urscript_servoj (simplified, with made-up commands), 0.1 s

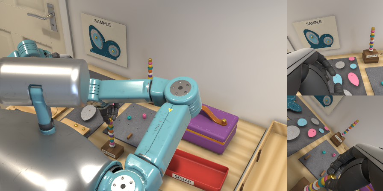R joints 119 4 -96 115 68 -89 106, 425 60 173, 0 0 -100, 100 10 0, 9, tips 15 35 125, 24 58 126, 7 59 125. L joints 48 60 -12 127 62 -86 72, 512 281 220, 18 -47 -87, -94 -35 0, 10, tips 18 -29 106, 18 -65 108, 6 -44 74. Torso joints 227. Base. Camera -341 -551 1026, 68 41 -61, 52 -85 0
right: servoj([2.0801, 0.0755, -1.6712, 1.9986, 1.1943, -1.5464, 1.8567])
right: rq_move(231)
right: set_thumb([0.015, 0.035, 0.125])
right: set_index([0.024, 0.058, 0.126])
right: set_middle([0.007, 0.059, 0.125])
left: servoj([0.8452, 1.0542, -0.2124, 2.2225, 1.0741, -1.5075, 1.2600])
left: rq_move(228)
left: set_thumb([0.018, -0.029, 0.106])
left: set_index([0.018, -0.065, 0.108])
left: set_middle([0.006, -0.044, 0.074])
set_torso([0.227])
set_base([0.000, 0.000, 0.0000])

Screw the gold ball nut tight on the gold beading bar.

right: servoj([2.0793, 0.0190, -1.6658, 1.9479, 1.2358, -1.6385, 1.9937])
right: rq_move(255)
right: set_thumb([0.015, 0.036, 0.124])
right: set_index([0.024, 0.057, 0.125])
right: set_middle([0.007, 0.058, 0.125])
left: servoj([0.8434, 1.0553, -0.2107, 2.2225, 1.0750, -1.5062, 1.2595])
left: set_thumb([0.018, -0.029, 0.107])
left: set_index([0.018, -0.065, 0.107])
